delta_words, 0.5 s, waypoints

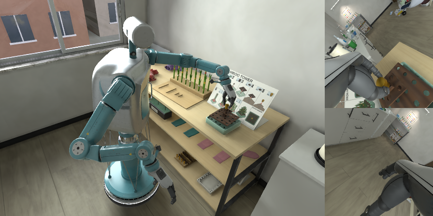R 26 821 523, -1 100 -1, 72 0 -69, 96, tips 15 -12 123, 21 106 124, 4 106 125. L 436 719 1076, 0 100 0, -54 0 84, 14, tips 15 -26 125, 16 -66 125, 7 -45 63. Base. Camera 879, 1 57 82, 100 -2 0

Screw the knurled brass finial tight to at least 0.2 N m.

R right 1 tipaway 1t500500500i500500500 L left 1 away 1 ccw 53 open 3t501502500i500498500m500501504 B500500500
